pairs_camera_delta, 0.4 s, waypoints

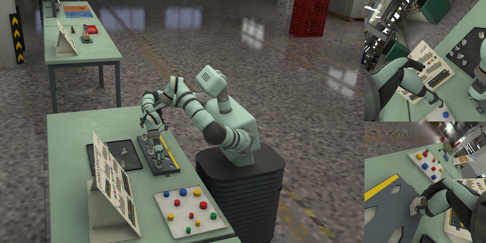R -115 191 1843, -3 90 44, 31 43 -85, 20, tips 13 21 104, 18 54 105, 4 54 105. L -130 9 1667, -4 89 44, 95 -11 31, 81, tips 13 10 103, 18 -89 104, 3 -90 105. Base. Camera 1056, 4 -89 -44

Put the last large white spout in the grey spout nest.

R: position x=-1 y=+10 z=+1 rotation rx=-0.4 ry=+1.9 rz=+0.0 grip=-15 thumb thumb_x=+0 thumb_y=+7 thumb_z=-1 index index_x=+0 index_y=-4 index_z=-1 middle middle_x=+0 middle_y=-3 middle_z=-1 | L: position x=+0 y=+0 z=+0 rotation rx=-0.1 ry=+0.0 rz=+0.0 | base forward=+0 left=+0 turn_left=+0.0
